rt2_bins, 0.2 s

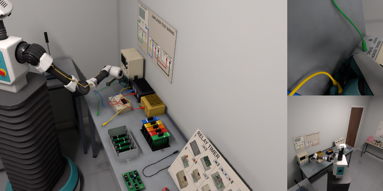R 503 -552 27, 17 -61 -78, 73 61 -31, 1, tips 18 35 106, 18 57 108, 7 44 64, -10 41 57, -21 41 52. Base. Camera -1124 -1164 1207, 78 23 -58, 31 -95 3

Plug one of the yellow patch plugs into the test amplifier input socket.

0 128 127 129 128 128 128 255 129 132 125 130 125 125 128 128 128 128 128 128 128 128 128 128 128 128
